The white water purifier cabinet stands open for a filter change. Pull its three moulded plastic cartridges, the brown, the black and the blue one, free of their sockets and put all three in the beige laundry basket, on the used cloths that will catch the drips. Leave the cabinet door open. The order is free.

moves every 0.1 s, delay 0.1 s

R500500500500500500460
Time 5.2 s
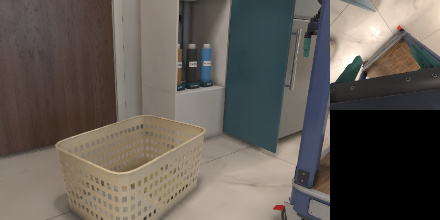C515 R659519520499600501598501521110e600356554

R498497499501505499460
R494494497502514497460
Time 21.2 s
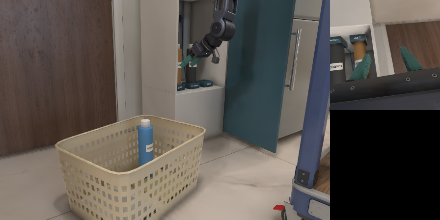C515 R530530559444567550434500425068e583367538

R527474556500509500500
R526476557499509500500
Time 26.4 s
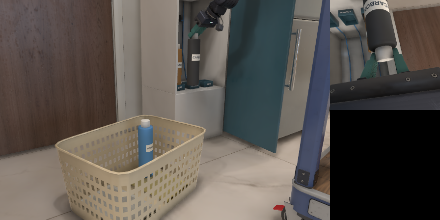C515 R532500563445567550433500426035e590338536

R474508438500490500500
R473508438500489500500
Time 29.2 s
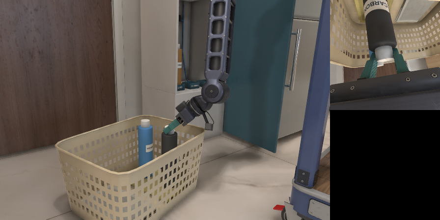C515 R504585480429567523470500405035e564424490

R500500500500500500533
hold
hold
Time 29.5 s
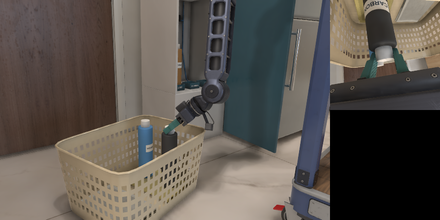C515 R504585480429567523470500405046e564424490

hold
hold
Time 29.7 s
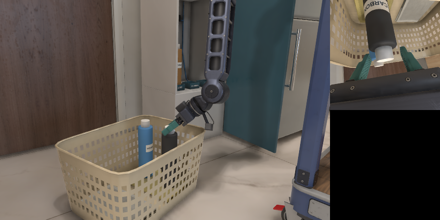C515 R504585480429567523470500405068e564424490

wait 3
R507488501
R515474504e497474515
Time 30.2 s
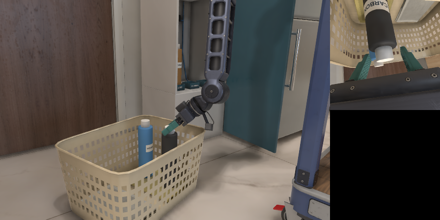C515 R505584480429567523470500405068e564423490

R522460512
R525455520
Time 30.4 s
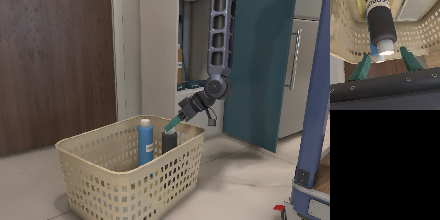C515 R509577482429567523469500405068e563416494

R526453529500501500500
R526455535500503500500
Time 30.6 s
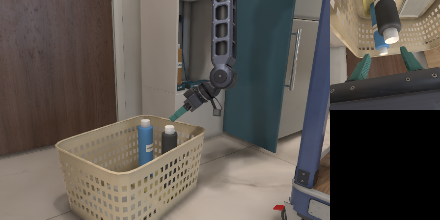C515 R513569487429567523469500405068e563407500

R525458541500505500500
R523460544500506500500
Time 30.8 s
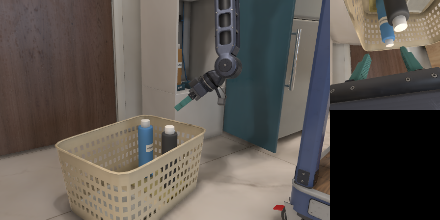C515 R518561494430567525467500406068e564399505

R522462549500507500500
R521465550500507500500
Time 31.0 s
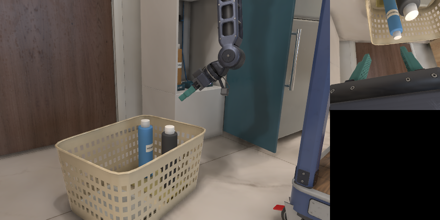C515 R522554502431567527463500407068e566391511

R519468553500508500500
R518470555500508500500
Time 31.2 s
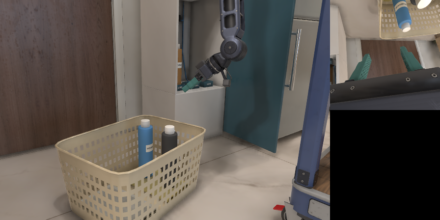C515 R526548512433567531458500409068e568385517

R517471556500509500500
R516471556500509500500
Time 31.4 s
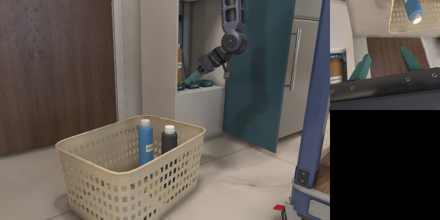C515 R529542522434567534454500411068e571379523

R515472556501509500500e521471530
R514472558501509500500e522472529
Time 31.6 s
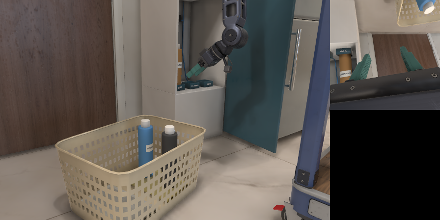C515 R532537533436567538449500414068e575374528

R513474558500509500500e522473527
R511473559500509500500
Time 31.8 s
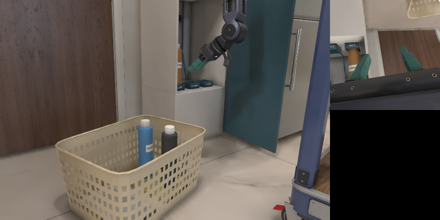C515 R534532543439567542444500417068e579369534

R510475559500509500500
R507474559500508500500
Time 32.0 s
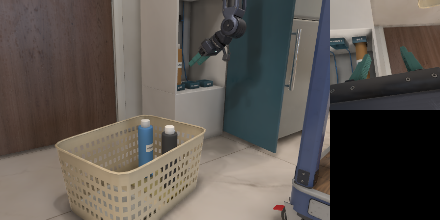C515 R536527554441567545439500421068e583364538

R504475560500508500500
R500476560500507500500
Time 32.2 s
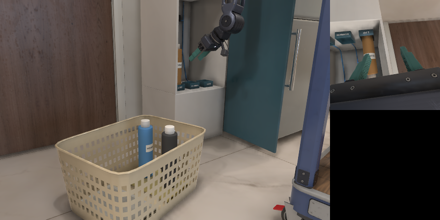C515 R537523565443567548435500424068e587359541

R494477560501507500500
R488479558500506500500
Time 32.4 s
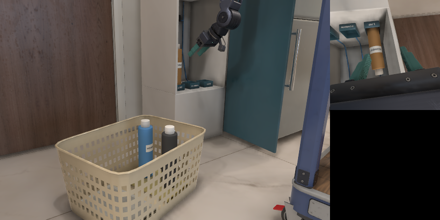C515 R537519576446567551432500427068e590356544

R479480557500505500500
R474483555
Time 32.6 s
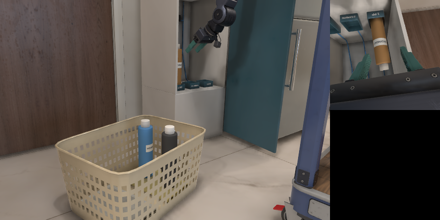C515 R534515587447567552429500429068e592354545

R469488548
R468492543
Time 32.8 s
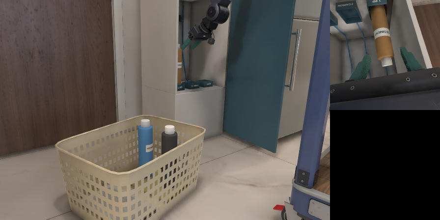C515 R528512596448567553429500430068e592354546

R469496535
R473498529
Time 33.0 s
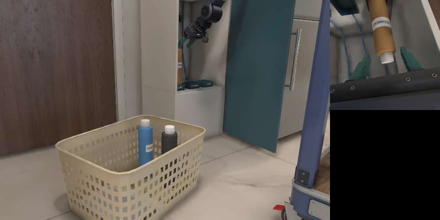C515 R522511603448567553429500430068e592356546

R479501522
R484502516
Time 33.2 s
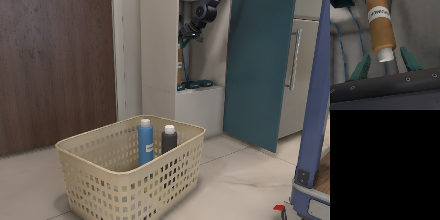C515 R518511608448567553429500430068e591358546

R491502508
R496500503
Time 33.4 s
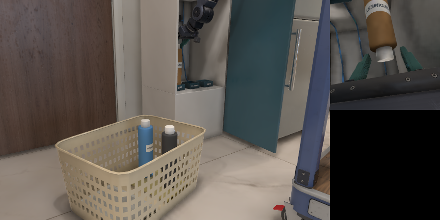C515 R515512610448567553429500430068e591360546

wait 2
R500500500500501500460
R500500500500501500460
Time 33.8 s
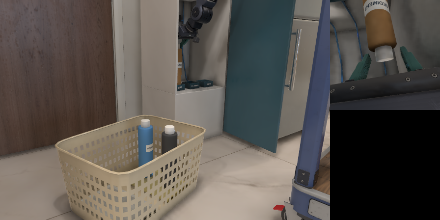C515 R515512610448567553429500430068e591360546

R500500500500500500460
hold
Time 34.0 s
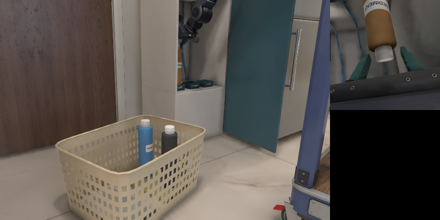C515 R515512610448567553428500430062e591360546

R500500500500500500460
R500499500500500500480
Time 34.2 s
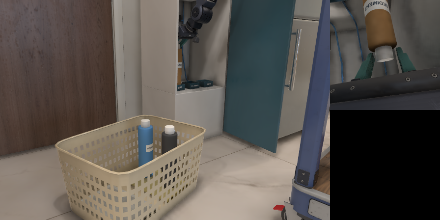C515 R515512610448567553429500430035e591361546

hold
hold
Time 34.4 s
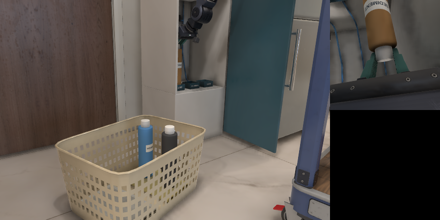C515 R515512610448567553429500430035e591360546

R500497500
R500493500
R500486500
